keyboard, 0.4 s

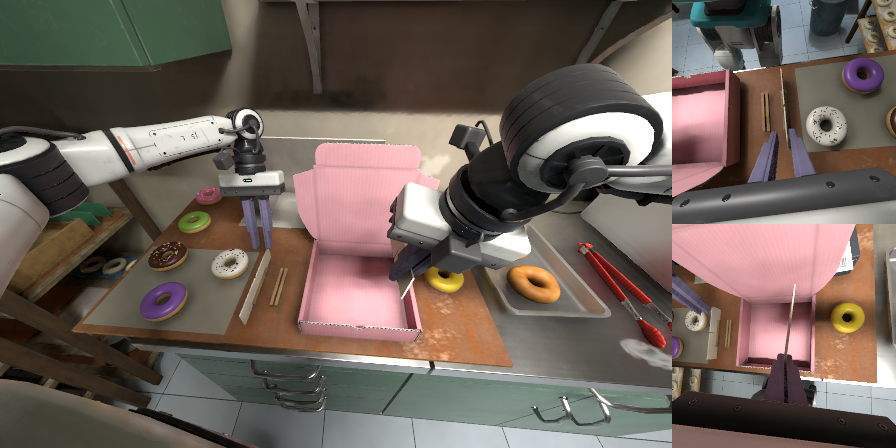R 101 298 215, -18 95 26, 96 23 -17, 2. L -177 393 370, 4 92 -39, -100 5 2, 20. Base. Head 16 42. Camera 482, 0 67 74, 100 0 0

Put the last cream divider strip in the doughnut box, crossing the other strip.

R> d14 f3 w4 q5 l11 x1 L> a2 f5 w2 k1 e2 j2
